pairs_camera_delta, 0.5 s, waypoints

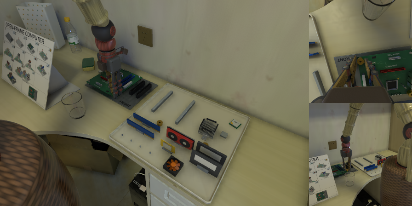R -183 -59 867, 0 74 68, -74 -46 49, 28. Base. Camera 1379, 0 -73 -68

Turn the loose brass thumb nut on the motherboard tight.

position x=+0 y=+0 z=+0 rotation rx=-0.2 ry=-2.2 rz=-2.0 grip=-9 | base forward=+0 left=+0 turn_left=+0.0
